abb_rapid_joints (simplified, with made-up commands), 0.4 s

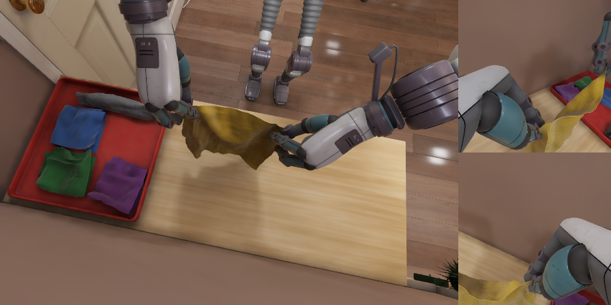R joints 139 62 -98 106 82 -63 53, 776 -271 327, 0 23 -97, 100 -2 0, 0, tips 17 53 153, 30 61 154, 4 61 155. L joints 129 36 -100 95 106 -36 43, 778 -80 266, -29 -56 -78, -91 42 4, 0, tips 20 -52 153, 30 -64 155, 6 -62 154. Torso joints 401. Base. Camera 980 -177 765, -29 -1 -96, -14 99 3
T_ROB_R: MoveAbsJ [139.4,62.4,-97.8,106.5,81.7,-62.6,53.3], v10, fine, tool0;
T_ROB_R: g_MoveTo 0.0;
T_ROB_R: Set_thumb [17.4,52.8,153.0];
T_ROB_R: Set_index [30.4,60.7,154.4];
T_ROB_R: Set_middle [3.9,61.3,154.8];
T_ROB_L: MoveAbsJ [129.3,35.9,-99.6,95.5,106.4,-35.8,43.0], v10, fine, tool0;
T_ROB_L: g_MoveTo 0.0;
T_ROB_L: Set_thumb [19.9,-51.6,153.1];
T_ROB_L: Set_index [30.3,-63.8,155.3];
T_ROB_L: Set_middle [5.9,-61.6,154.0];
Set_torso [401.1];
Set_base [0.0,0.0,0.0];

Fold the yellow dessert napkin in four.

T_ROB_R: MoveAbsJ [139.5,62.7,-98.8,106.2,82.2,-61.6,49.5], v40, fine, tool0;
T_ROB_R: Set_thumb [26.3,88.5,135.9];
T_ROB_R: Set_index [28.1,37.0,142.9];
T_ROB_R: Set_middle [6.9,48.8,147.9];
T_ROB_L: MoveAbsJ [140.9,32.7,-108.7,99.0,93.2,-39.3,61.3], v150, fine, tool0;
T_ROB_L: Set_thumb [26.1,-86.9,136.1];
T_ROB_L: Set_index [28.1,-36.7,142.5];
T_ROB_L: Set_middle [6.8,-51.2,148.4];
Set_torso [398.4];
